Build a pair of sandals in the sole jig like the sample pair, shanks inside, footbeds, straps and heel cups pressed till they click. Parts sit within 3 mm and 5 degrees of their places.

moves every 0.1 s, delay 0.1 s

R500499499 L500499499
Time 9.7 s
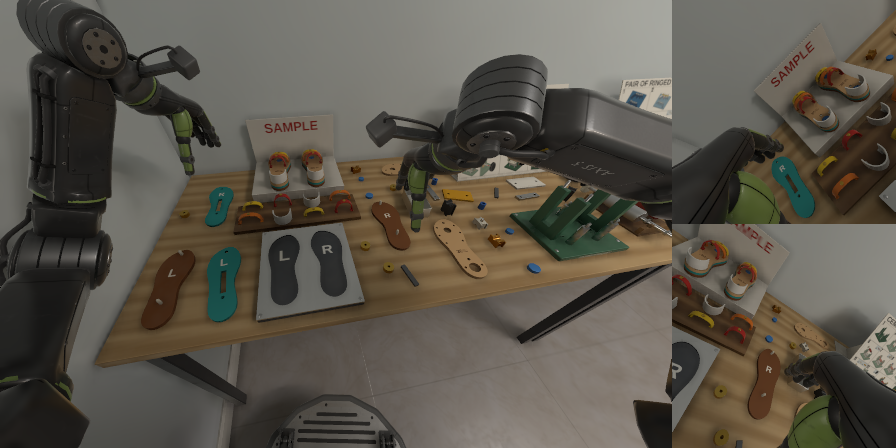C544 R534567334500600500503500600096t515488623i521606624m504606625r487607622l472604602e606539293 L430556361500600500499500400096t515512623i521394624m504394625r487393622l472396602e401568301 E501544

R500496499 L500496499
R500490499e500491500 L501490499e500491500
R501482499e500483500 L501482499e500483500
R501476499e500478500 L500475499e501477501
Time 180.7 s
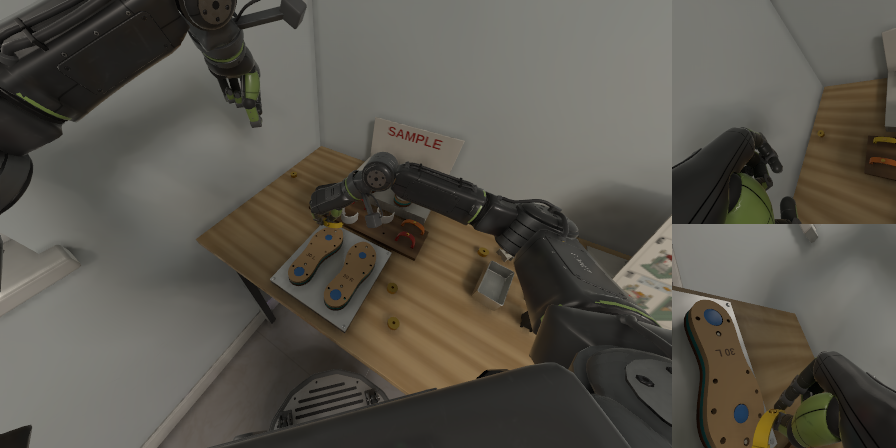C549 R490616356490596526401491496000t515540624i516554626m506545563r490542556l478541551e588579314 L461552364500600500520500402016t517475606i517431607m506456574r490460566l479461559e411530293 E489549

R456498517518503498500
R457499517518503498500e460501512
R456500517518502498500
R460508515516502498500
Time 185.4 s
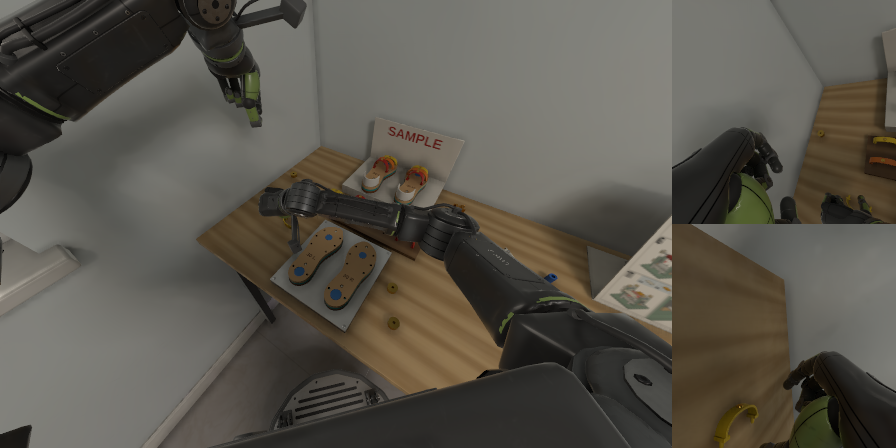C549 R460622370507577564401499512044t515506625i515588626m507544574r490540566l479539560e554587319 L461551364500600500520500402016t517475606i517431607m506456574r490460566l479461559e411529293 E489549

R502499497501513498500e486500500
R502499498502513498500
R502499498503513498500
R501499497503513498500
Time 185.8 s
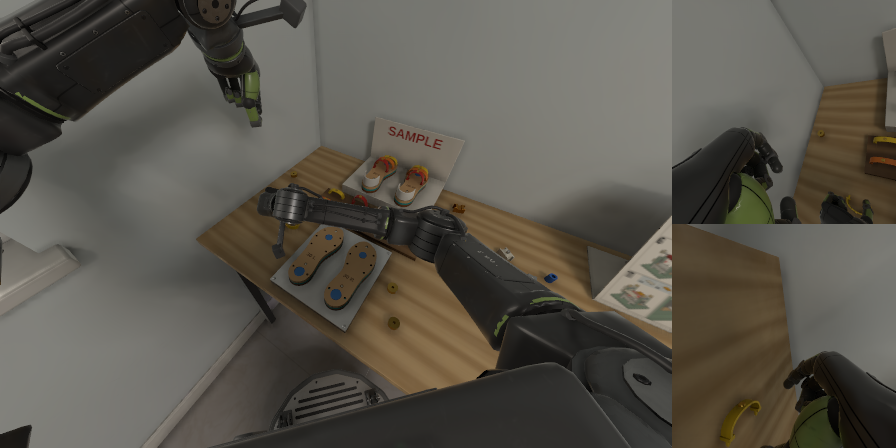C549 R461621369521576562405501531046t515505625i515588626m507544574r490540566l479539560e548588319 L461551364500600500520500402016t517475606i517431607m506456574r490460566l479461559e411529293 E489549

R501499498503513498500
R501499498503512498500
R502499498504512498500
R502499498505512497500
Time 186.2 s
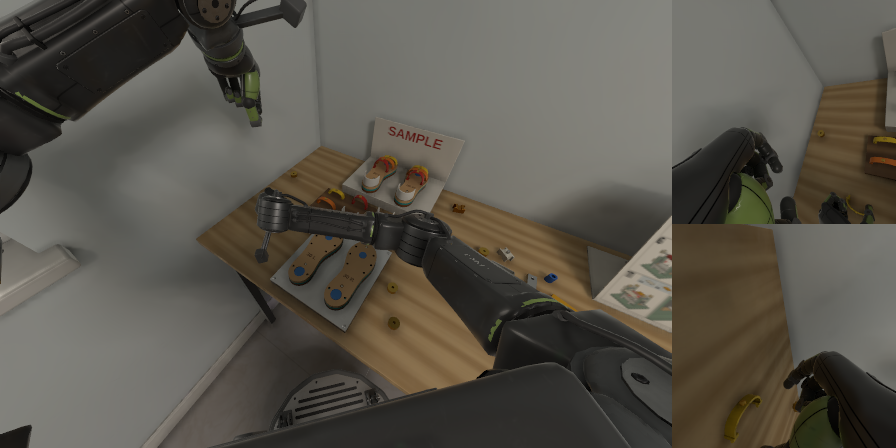C549 R462621368535573559413502549046t515505625i515588626m507544574r490540566l479539560e541589317 L461551364500600500520500402016t517475606i517431607m506456574r490460566l479461559e411529293 E489549

R502499498505512497500
R502500498505511498500
R501503498505509498500e487498497
R501506498504507498500
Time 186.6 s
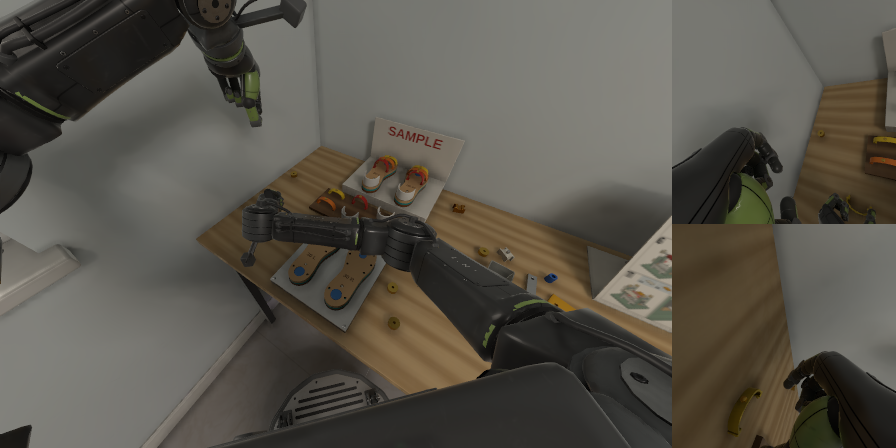C549 R463622368548567557423501564046t515505625i515588626m507544574r490540566l479539560e535590315 L461551364500600500520500402016t517475606i517431607m506456574r490460566l479461559e411529293 E489549

hold
R501501499
hold
hold
R503510500500502500500e498496502
